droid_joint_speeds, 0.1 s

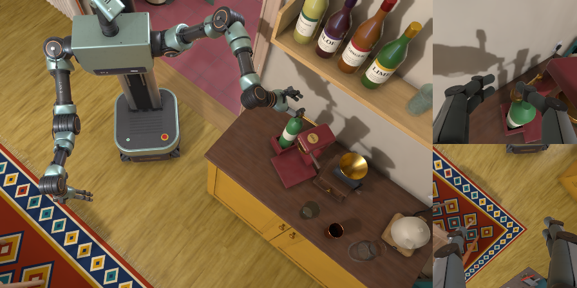R joints 58 0 58 0 -116 -90, 655 -239 841, 0 0 -100, 0 100 0, 126, tips 0 -75 146, 12 74 147, -12 74 147. L joints -14 134 81 -103 87 6, 440 720 1185, -11 85 -52, 99 12 0, 35, tips 0 27 146, 12 -25 147, -12 -24 146. Torso joints 564. Camera 1045 302 2383, -36 6 -93, 9 100 3

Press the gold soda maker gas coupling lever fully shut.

[0.03, -0.02, -0.06, -0.02, 0.02, 0.01, 0.00, 0.000, 0.000, 0.000, 0.000, 0.000, 0.000, 0.000, 0.000, 0.000, -0.19, -0.03, -0.05, -0.01, -0.06, 0.03, 0.73, 0.000, 0.000, 0.000, 0.000, 0.000, 0.000, 0.000, 0.000, 0.000, -0.002]
